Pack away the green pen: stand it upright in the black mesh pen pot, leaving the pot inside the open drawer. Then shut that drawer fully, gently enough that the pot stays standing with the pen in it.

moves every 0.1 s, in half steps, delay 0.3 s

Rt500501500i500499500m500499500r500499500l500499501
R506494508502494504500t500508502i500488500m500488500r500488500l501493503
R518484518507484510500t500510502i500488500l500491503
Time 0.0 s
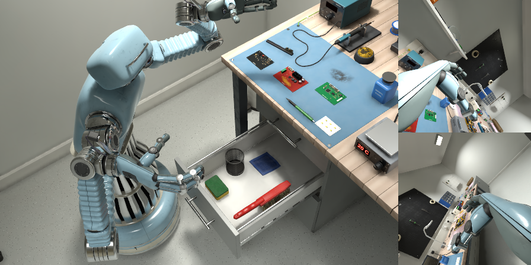C553 R468715392577494564564504423108t516523626i525655627m507655627r489656622l472656603e401787369 L524701514546490412413516453108t516477626i525345627m507345627r489344622l472344603e485775576

R529470532513474518500t500510500i500488500m500488500r500488500l500488501
R539460547517464525500t500512500i500488500m500488500r500488500l500489499 L498498501
R544456556524460530500t500510500i500488500m500488500r500488500l500489499
R541454560535460534500t500508499i500488500m500488500r500488500l500489500
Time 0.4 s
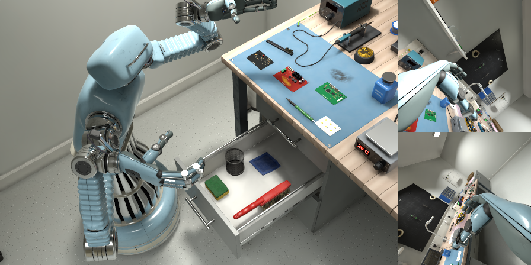C553 R471713395572496570570511429096t516531628i525644627m506644627r489645622l473647607e402783367 L524701514546490412413516453108t516477626i525345627m507345627r489344622l472344603e485775576

R537458557544466534500t500506499i500495500m500495500r500495500l500495500
R537466551550472533500t500505499i500495500m500495500r500496500l500496500
R540480540555478531500t500503500i500499500m500499500
R547494528558484527500t500503500i500496500m500497500r500498500
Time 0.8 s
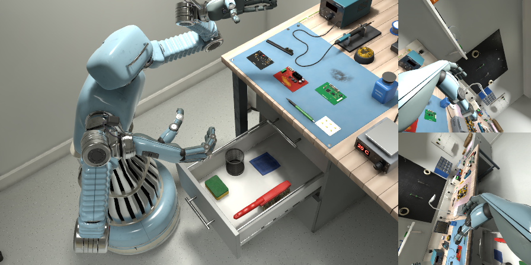C553 R479703409549493587581542458071t516542628i525629627m506629627r489629622l473631606e402761364 L524701514546490412413516453108t516477626i525345627m507345627r489344622l472344603e485775576

R554512518560488526500t500505500i500499500m500499500
R559528511563492527500
R563544506563494527500t500505500
R566556503563496527500t500504500i500497500m500498500
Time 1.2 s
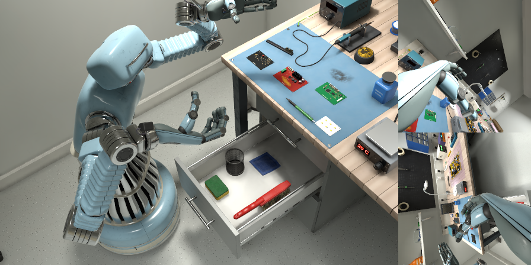C553 R488698417540466585572569494063t516546628i525625627m506626627r489627622l473629606e401748366 L524701514546490412413516453108t516477626i525345627m507345627r489344622l472344603e485775576

R565566505561498528500t500508501i500494500m500497500
R564574508561498528500t500501500i500501500m500501500
R563580514563498527500m500502500
R561584519563498527500
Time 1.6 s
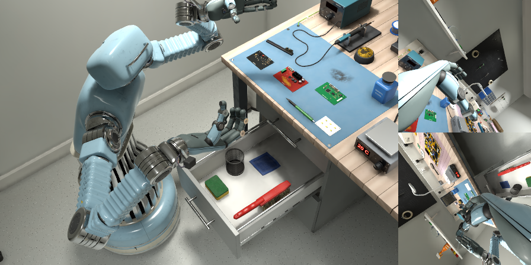C553 R503707417546439564556576532055t516552628i525623627m506625627r489627622l473629606e404753365 L524701514546490412413516453108t516477626i525345627m507345627r489344622l472344603e485774576

R558582527563498527500
R555576533563496527500
R551572539562496525500
R549568545562496525500
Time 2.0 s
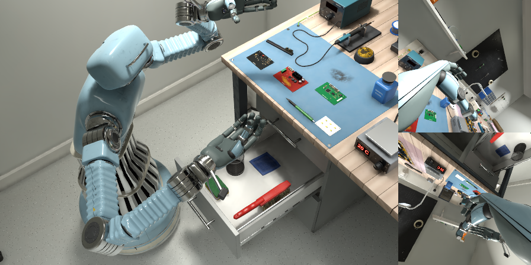C553 R517724419559426532541562567057t516553628i525625627m506626627r489627622l473629606e409766365 L524701514546490412413516453108t516477626i525345627m507345627r489344622l472344603e485774576

R550560551563496524500
R550550556563496524500
R549542558562496525500
R551536562563496527500
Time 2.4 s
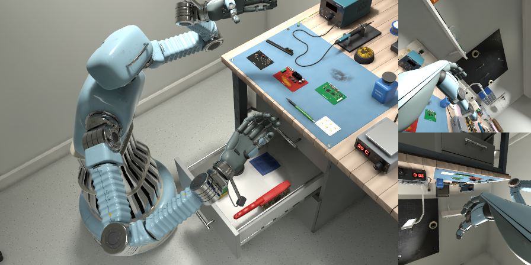C553 R530739425573431500530531590057t516553628i525625627m506626627r489627622l473629606e417782369 L524701514546490412413516453108t516477626i525345627m507345627r489344622l472344603e485774576

R554530564563498527500
R559524564561500528500
R561520564560500531500
R562516565559502533500
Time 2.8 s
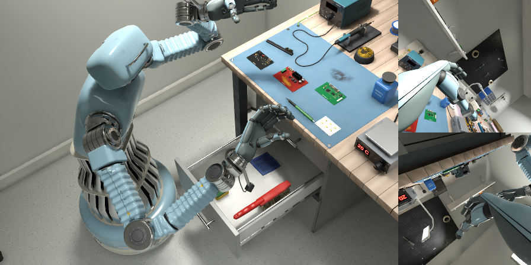C553 R542749436584453473526491596057t516553628i525625627m506626627r489627622l473629606e429794378 L524701514546490412413516453108t516477626i525345627m507345627r489344622l472344603e485774576

R565514568558504536500
R567514567555506539500
R563514565551508544500
R560514562546510548500
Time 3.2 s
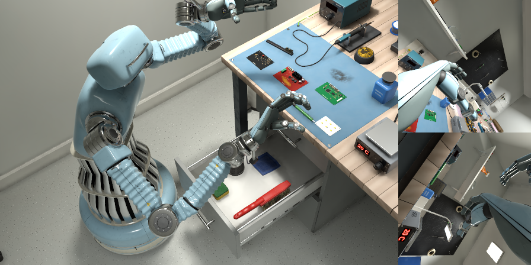C553 R556755449590490457535457583057t516553628i525625627m506626627r489627622l473629606e444800392 L524701514546490412413516453108t516477626i525345627m507345627r489344622l472344603e485774576

R553514561542510553500
R542514557538510555500
R526512556533508557500
R512512555529506559500
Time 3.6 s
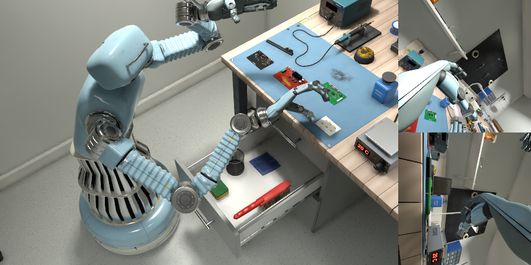C553 R570761462582537456558445561057t516553628i525625627m506626627r489627622l473629606e461796408 L524701514546490412413516453108t516477626i525345627m507345627r489344622l472344603e485774576

R494508555527504563500
R479506553525500564500
R464502554522494563500
R453502553521490561500
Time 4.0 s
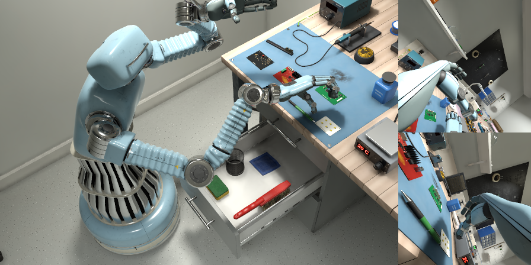C553 R574766474553577465582464544057t516553628i525625627m506626627r489627622l473629606e473783424 L524701514546490412413516453108t516477626i525345627m507345627r489344622l472344603e485774576

R444502550520484557500
R446504545520482553500
R462514532516484541500
R484530517509490527500
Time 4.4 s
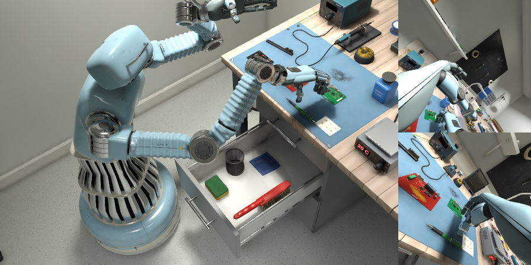C553 R564768486511597481589499546057t516553628i525625627m506626627r489627622l473629606e479768436 L524701514546490412413516453108t516477626i525345627m507345627r489344622l472344603e485775576

R500528504503496514500
hold
R500500500
hold
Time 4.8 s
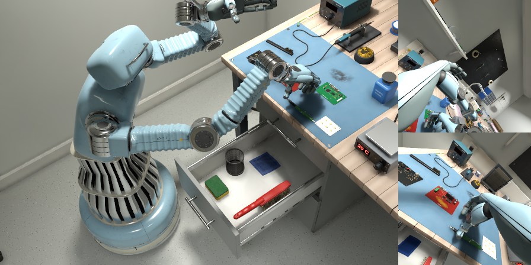C553 R556773492485598490581518555057t516553628i525625627m506626627r489627622l473629606e479761443 L524701514546490412413516453108t516477626i525345627m507345627r489344622l472344603e485775576

hold
hold
Ri500491500m500491500r500490500l499494501
Ri502489500m501491500r499490500l498490503
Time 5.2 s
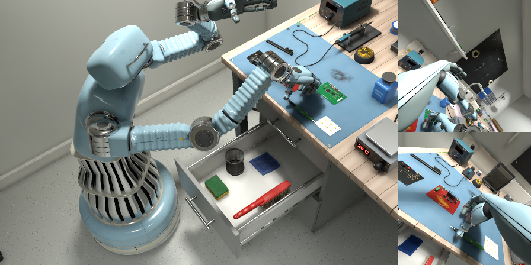C553 R557774492485598490581518555057t516553628i525625627m506626627r489627622l473629606e479760443 L524701514546490412413516453108t516477626i525345627m507345627r489344622l472344603e485775576

Ri502489499m501490498r498490499l498490502
Ri501489499m500490498r498490499l499490502
Ri500490498m500490498r499490498l499490501
Ri499490498m500491499r500490498l499490501
Ri498491498m500492499r500490498l500491500
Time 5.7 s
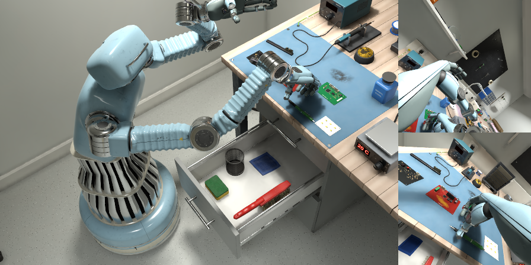C553 R557774492485598490581518555047t516553628i526615627m507617627r488617622l471620609e479761443 L524701514546490412413516453108t516477626i525345627m507345627r489344622l472344603e485775576

Ri498492499m499492499r501491497l502491499
Ri499492499m499493499r501491497l503491499
Ri499492499m499493499r501491496l503492499
Ri499493499m500493499r500491496l502492498
